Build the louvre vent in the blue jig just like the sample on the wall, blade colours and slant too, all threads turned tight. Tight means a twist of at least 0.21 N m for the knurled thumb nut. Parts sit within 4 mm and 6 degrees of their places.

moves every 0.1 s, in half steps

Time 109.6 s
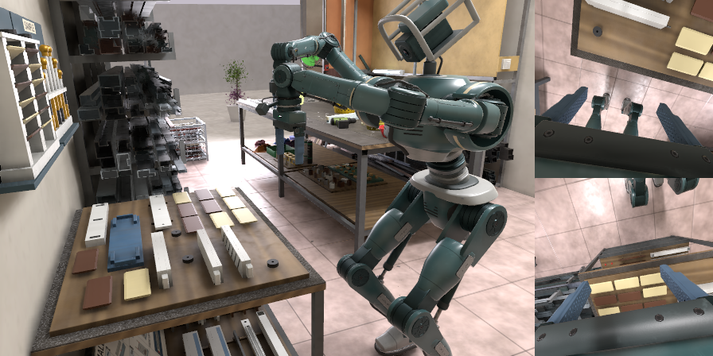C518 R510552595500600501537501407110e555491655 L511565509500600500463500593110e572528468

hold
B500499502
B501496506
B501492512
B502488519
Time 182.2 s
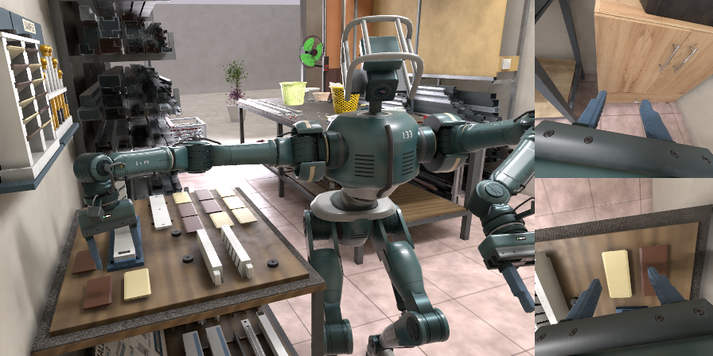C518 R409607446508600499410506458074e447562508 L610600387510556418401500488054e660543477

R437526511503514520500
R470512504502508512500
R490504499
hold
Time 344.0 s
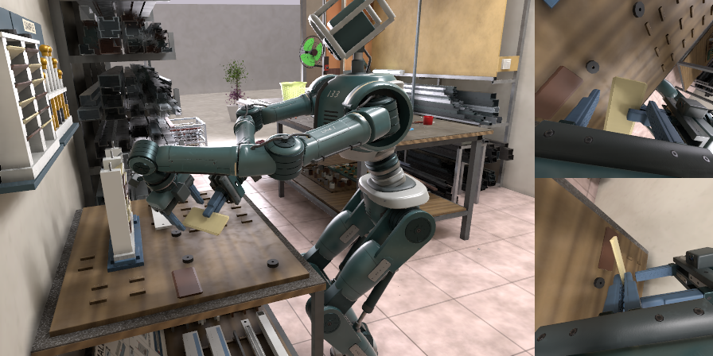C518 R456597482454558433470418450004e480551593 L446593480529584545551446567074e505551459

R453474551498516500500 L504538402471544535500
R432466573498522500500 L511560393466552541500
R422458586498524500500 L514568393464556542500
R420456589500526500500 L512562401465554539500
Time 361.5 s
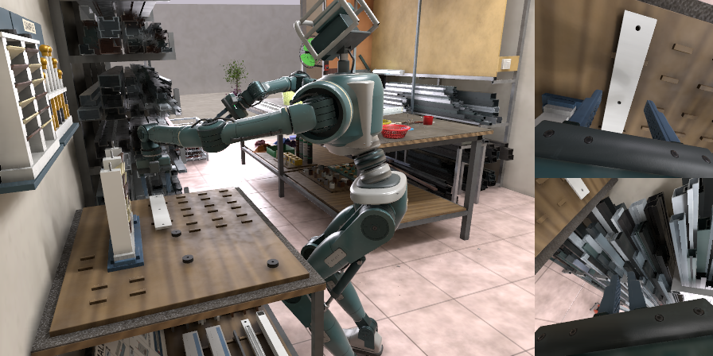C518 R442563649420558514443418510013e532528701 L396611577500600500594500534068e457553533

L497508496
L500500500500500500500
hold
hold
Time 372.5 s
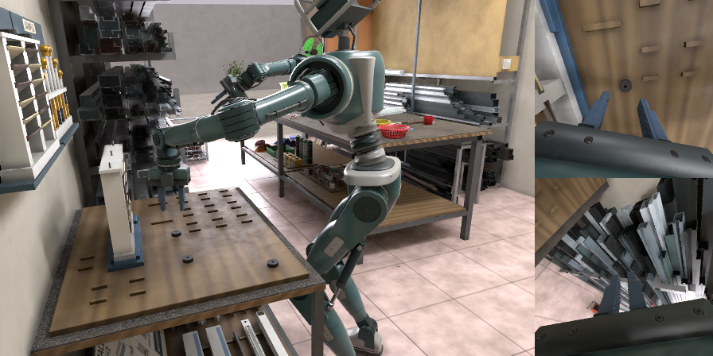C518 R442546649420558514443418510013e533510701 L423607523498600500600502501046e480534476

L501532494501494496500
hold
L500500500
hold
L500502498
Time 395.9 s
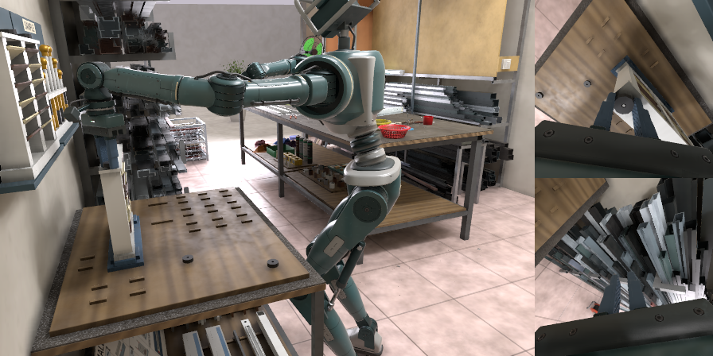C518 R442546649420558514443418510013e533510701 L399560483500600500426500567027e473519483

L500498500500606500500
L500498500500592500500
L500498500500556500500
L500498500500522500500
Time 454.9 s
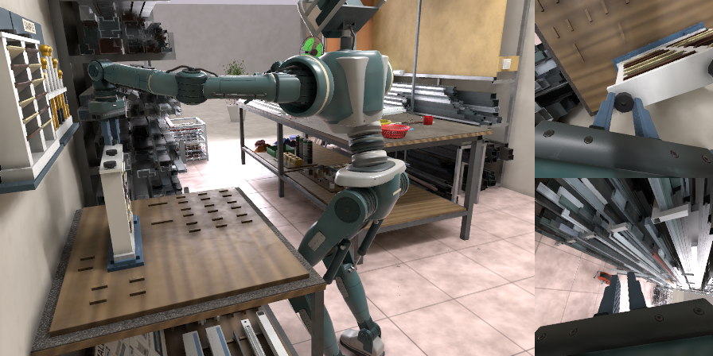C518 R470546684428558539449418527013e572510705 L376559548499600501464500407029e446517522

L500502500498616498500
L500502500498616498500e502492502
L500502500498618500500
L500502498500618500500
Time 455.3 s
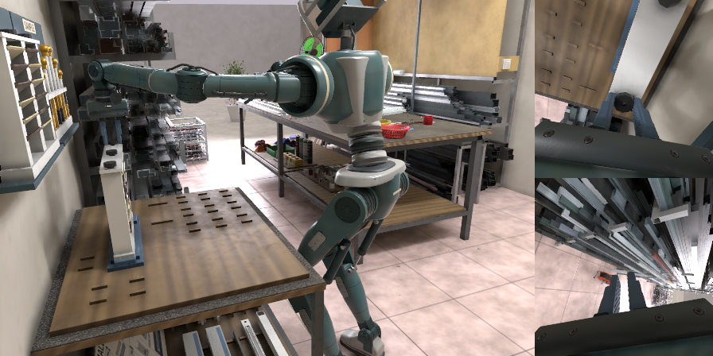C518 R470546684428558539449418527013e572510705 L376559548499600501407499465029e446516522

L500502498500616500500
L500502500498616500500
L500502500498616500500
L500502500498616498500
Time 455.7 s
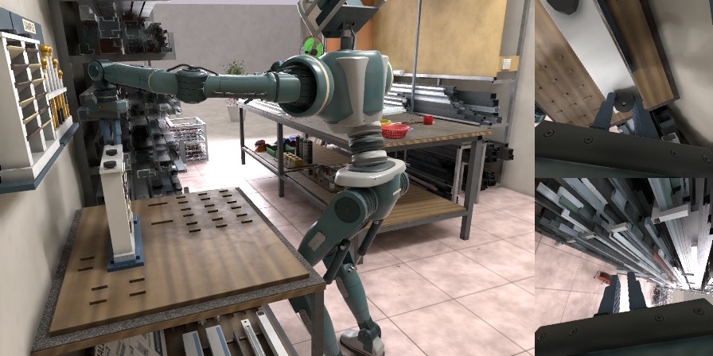C518 R470546684428558539449418527013e572510705 L376559548499600501411499545029e446516522

L500500500498618498500
L500500500500618500500
L500500500500616500500
L500500500500606498500
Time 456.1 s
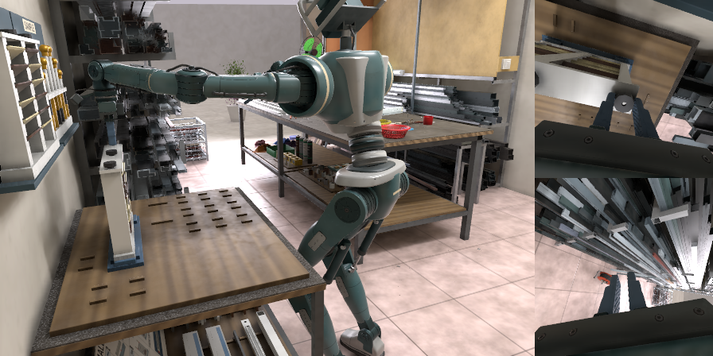C518 R470546684428558539449418527013e572510705 L376559548499600501473499596029e446516522

L500500500498590500500
L500500500498556500500
hold
hold
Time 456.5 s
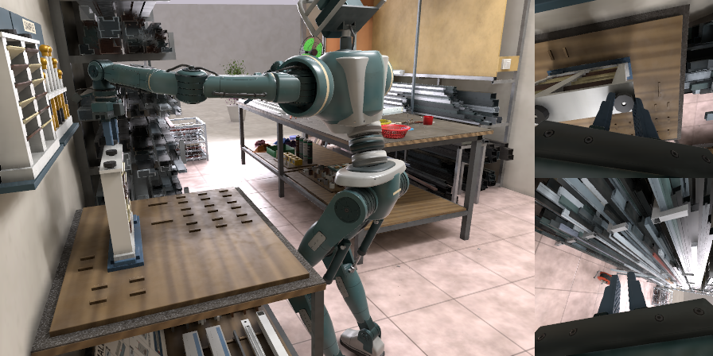C518 R470546684428558539449418527013e572510705 L376559548499600501505500600029e446516522

hold
L500500500500500500511
L500502500
hold
hold
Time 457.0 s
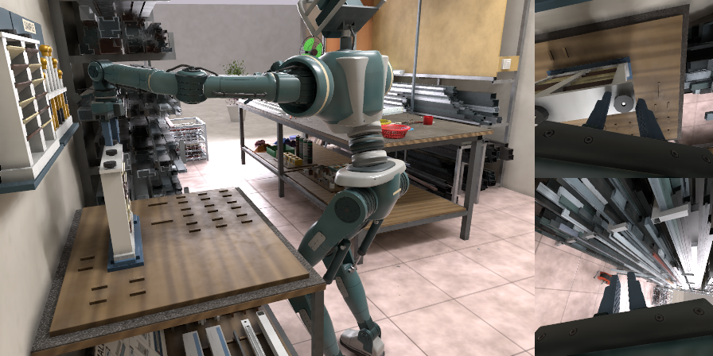C518 R470546684428558539449418527013e572510705 L376559548499600501506499600040e446516522

L500500500500484500500
L500500500500454500500
L500500500500424500500
L500500500500400500500
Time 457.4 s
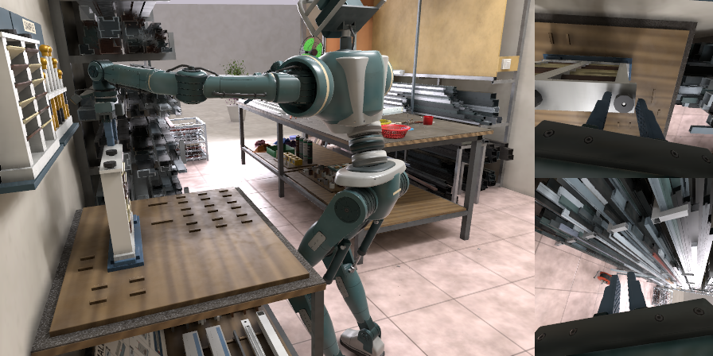C518 R470546684428558539449418527013e572510705 L376559548499600500476499597040e446516522

L500500500502388500500
L500500500502384500500
L500500500500384500500
L500500500500384500500e500492500
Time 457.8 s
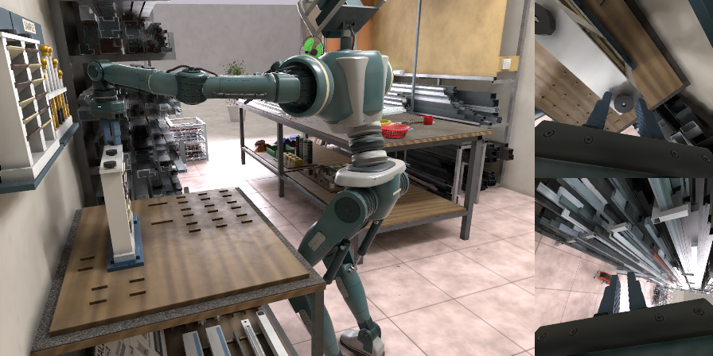C518 R470546684428558539449418527013e572510705 L376559548499600500413499550040e446516523

L500500500500382500500
L500500500502382502500
L500502500500384502500
L500500500500384500500
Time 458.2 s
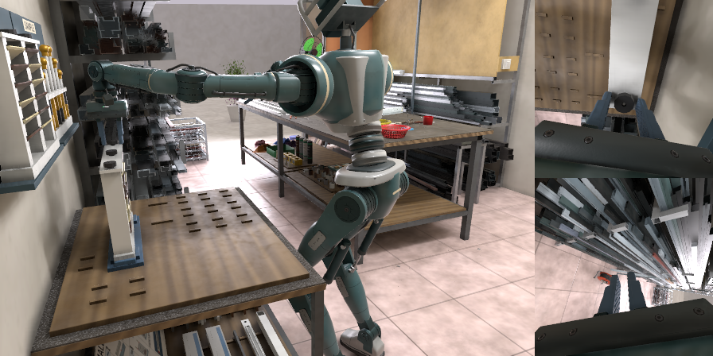C518 R470546684428558538449418528013e572510705 L376559548499600500405499469040e446516522

L500500500502382500500
L500500500502382500500
L500500500500384500500
L500500500500384500500
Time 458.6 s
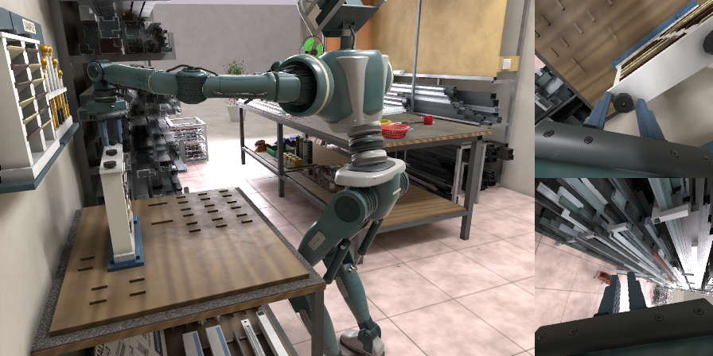C518 R470546684428558539449418527013e572510705 L376559548499600501459500409040e446516523

L500500500500384500500
L500500500500384500500
L500500500500382500500
L500500500500382502500
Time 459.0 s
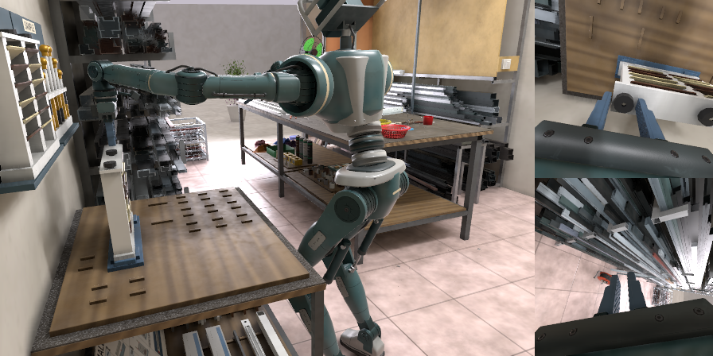C518 R470546684428558539449418527013e572510705 L376559548499600500540501409040e446516523

L500500500500384502500
L500500500502384500500
L500500500502384500500
L500500500500384500500
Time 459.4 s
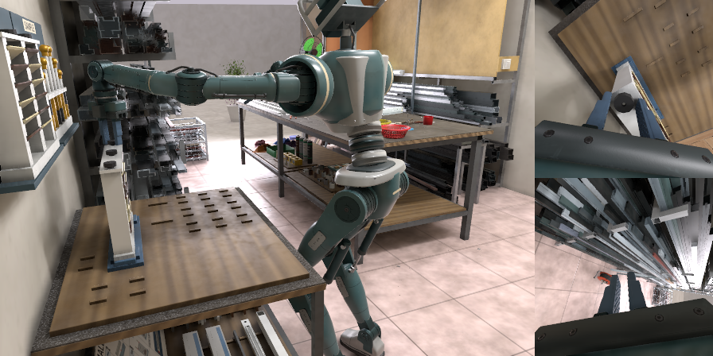C518 R470546684428558539449418527013e572510705 L376559548499600501595501468040e446517523

L500500500500392500500e502494500
L500500500500406500500
L500500500502432500500
L500500500500466500500
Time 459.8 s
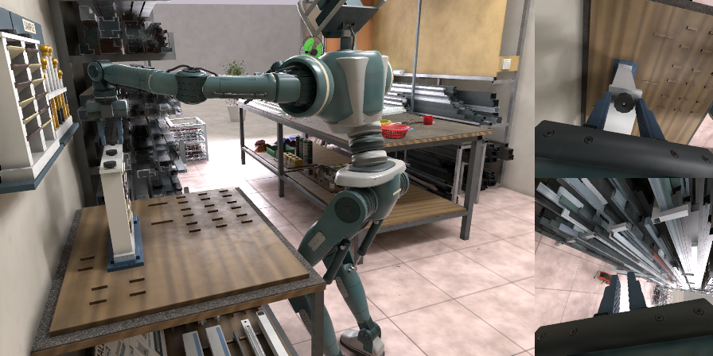C518 R470546684428558539449418527013e572510705 L376559548499600501594501533040e446516523

hold
hold
L500500500500502500484
hold
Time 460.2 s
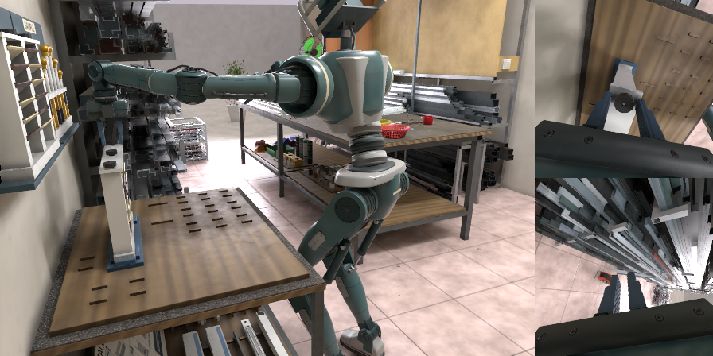C518 R470546684428558539449418527013e572510705 L376559548499600500593501537037e446516523

hold
L500500500
hold
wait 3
L500500500500538500500
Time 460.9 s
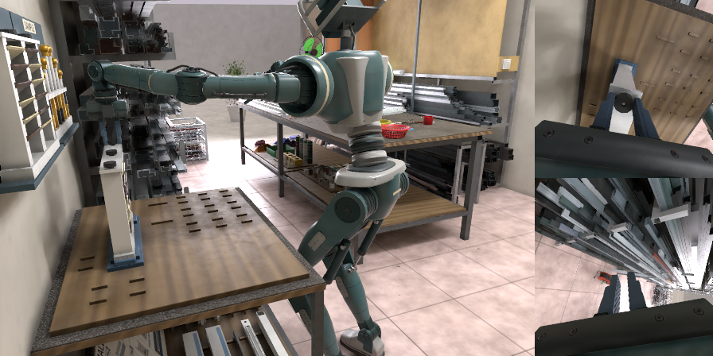C518 R470546684428558539449418527013e572510705 L376559548499600500593501537029e446516523

L500500500500578500500
L500500500500604500500
L500500500500612500500
L500500500498616498500
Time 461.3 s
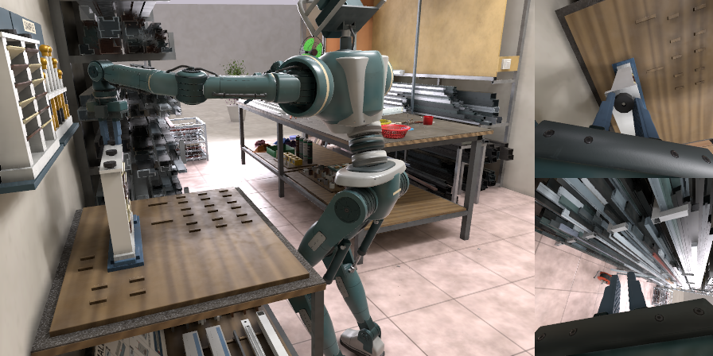C518 R470546684428558539449418527013e572510705 L376559548499600501596501472029e446516522

L500500500498616498500
L500500500498618500500
L500500500500618500500
L500500500498618500500
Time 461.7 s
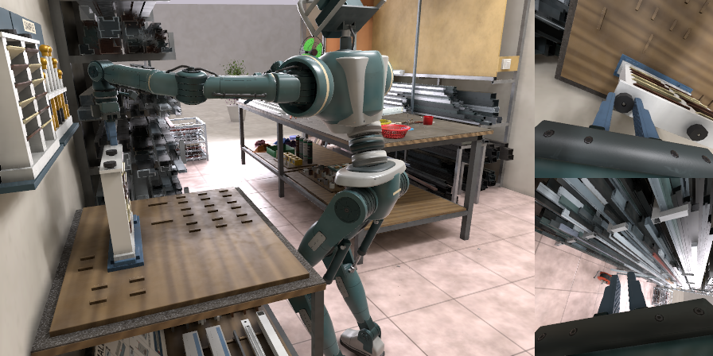C518 R470546684428558539449418527013e572510705 L376559548499600501543501410029e446516522

L500500500498616500500
L500500500498616500500
L500500500498616498500
L500500500498618498500
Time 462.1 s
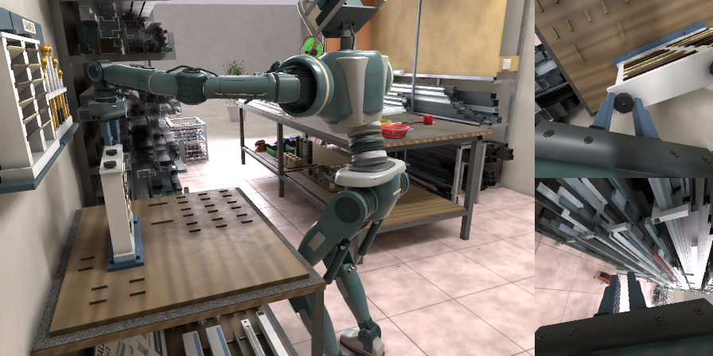C518 R470546684428558539449418527013e572510705 L376559548499600501463500407029e446517523

L500500500498618500500
L500500500500618500500
L500500500500616500500
L500500500498616500500
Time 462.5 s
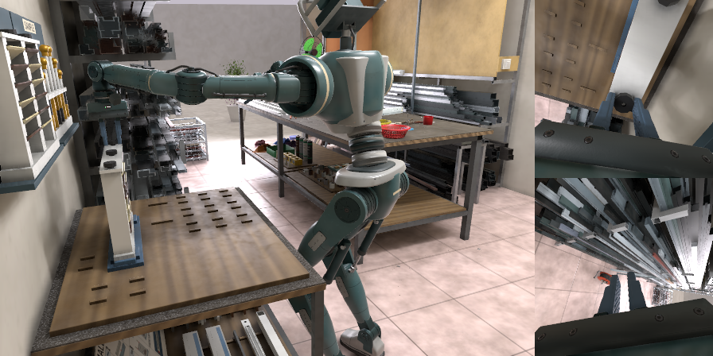C518 R470546684428558539449418527013e572510705 L376559548499600501406499465029e446517523

L500500500498618500500
L500498500500618500500
L500498500500616500500
L500498500500616500500e502492498
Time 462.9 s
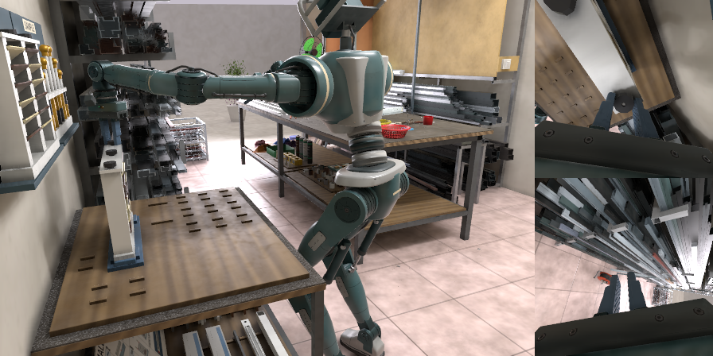C518 R470546684428558539449418527013e572510705 L376559548499600501411499546029e446517522

L500498500498616500500
L500498500498618500500
L500498500498616500500
L500498500498610498500
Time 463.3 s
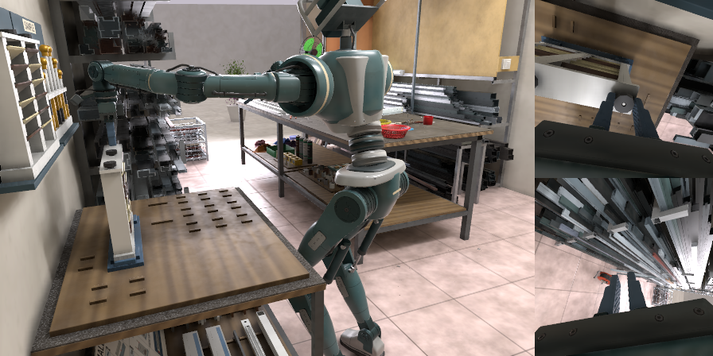C518 R470546684428558538449418527013e572510705 L376559548499600501474499597029e446516522

L500498500498596500500
L500498500498560500500
hold
L500498500500504500500
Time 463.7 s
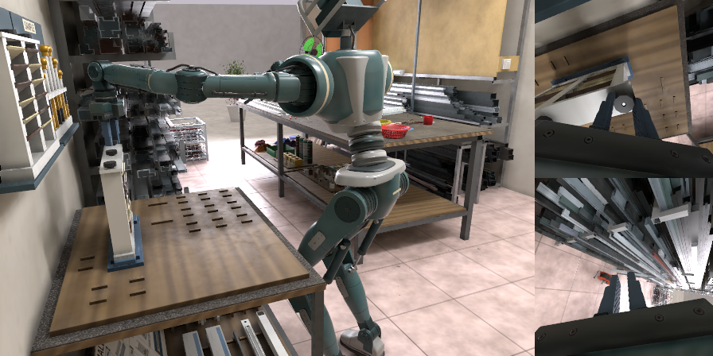C518 R470546684428558539449418527013e572510705 L376559548499600501520499598029e446516522

hold
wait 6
L500498500500500500510
hold
hold
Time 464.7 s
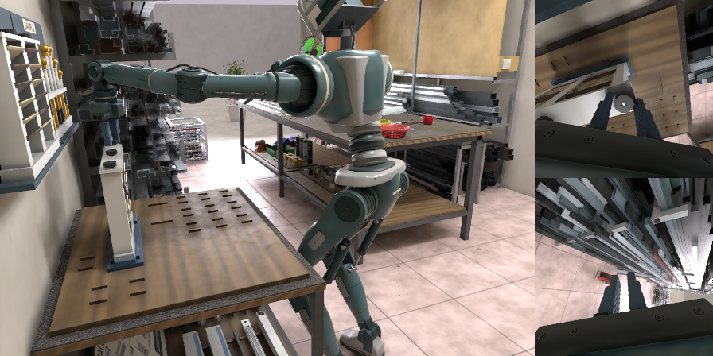C518 R470546684428558539449418527013e572510705 L376559548499600501520499598038e446516522

hold
L500502500500482500500
L500500500500448500500
L500500500500416500500
